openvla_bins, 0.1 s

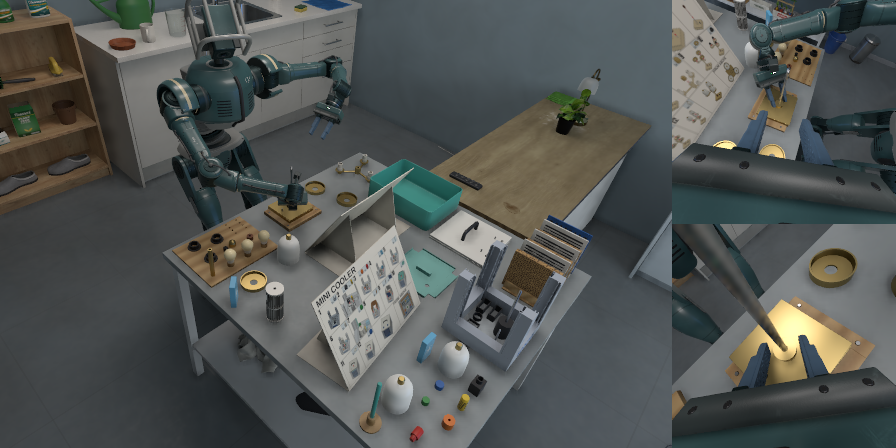R -181 -87 1885, -16 10 98, 99 -3 16, 40. L -73 -357 1855, -46 88 -11, -84 -39 37, 45. Base. Camera 1193, 8 -77 -63

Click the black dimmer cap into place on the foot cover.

125 130 117 127 130 129 93 128 128 128 128 128 128 105 128 128 128
